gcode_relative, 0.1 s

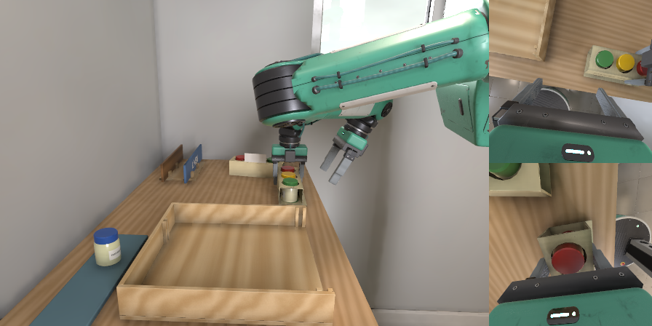R 519 -248 28, 1 -1 -100, -97 -24 0, 70. L 383 -85 119, 45 12 -89, 25 -97 -1, 110. Base. Camera 353 816 390, 27 -92 -27, -96 -29 1

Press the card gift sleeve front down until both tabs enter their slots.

T1 G91 G1 X0.5 Y-1.0 Z-1.2 A0.0 B0.0 C0.0 S64.6
